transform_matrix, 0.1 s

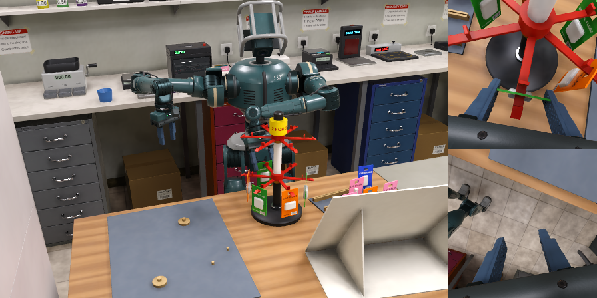R 379 -422 248, -1 1 -100, 70 -72 -1, 46. L 469 -56 147, 52 13 -85, 24 -97 -1, 62. Base. Camera 1918 -321 907, -90 7 -42, 9 100 -3
right matrix: 0.715 0.699 -0.008 0.379 0.699 -0.715 0.006 -0.422 -0.001 -0.010 -1.000 0.248; gripper: 0.046
left matrix: 0.821 0.244 0.516 0.469 0.204 -0.970 0.135 -0.056 0.534 -0.005 -0.846 0.147; gripper: 0.062
base: 0.000 0.000 0.000

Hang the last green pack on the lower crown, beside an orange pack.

right matrix: 0.715 0.699 -0.008 0.379 0.699 -0.715 0.007 -0.423 -0.001 -0.011 -1.000 0.248
left matrix: 0.799 0.322 0.509 0.471 0.272 -0.947 0.172 -0.064 0.537 0.001 -0.843 0.147; gripper: 0.060
